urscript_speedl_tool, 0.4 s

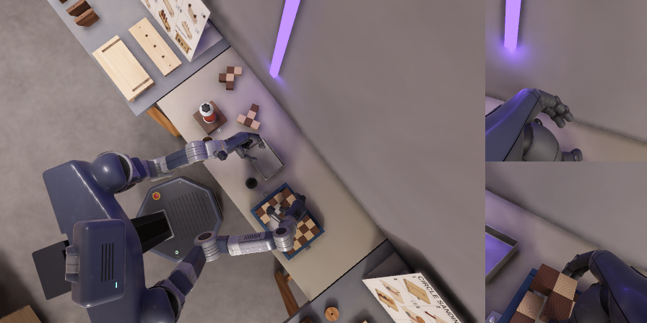R 195 1372 -45, -15 97 20, 79 0 62, 62, tips 15 9 124, 24 86 126, 6 86 125, -10 43 56, -22 42 51. L 55 1195 146, 72 57 -40, -48 -1 -88, 39, tips 15 -20 124, 24 -74 126, 6 -73 125, -10 -40 66, -21 -39 59. Base. Camera 1457, 0 100 9, 100 0 0

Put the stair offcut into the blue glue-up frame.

speedl(in_tool([0.000, 0.001, 0.006, 0.00, -0.01, 0.01]), a=5) # right
rq_move(130) # right
set_thumb([0.000, 0.000, 0.000]) # right
set_index([0.000, 0.000, 0.000]) # right
set_middle([0.000, 0.000, 0.000]) # right
set_ring([0.000, 0.000, 0.000]) # right
set_little([0.000, 0.000, 0.000]) # right
speedl(in_tool([0.000, 0.000, 0.000, 0.00, 0.00, 0.00]), a=5) # left
rq_move(150) # left
set_thumb([0.000, 0.000, 0.000]) # left
set_index([0.000, 0.000, 0.000]) # left
set_middle([0.000, 0.000, 0.000]) # left
set_ring([0.000, 0.000, 0.000]) # left
set_little([0.000, 0.000, 0.000]) # left
set_base([0.000, 0.000, 0.000])
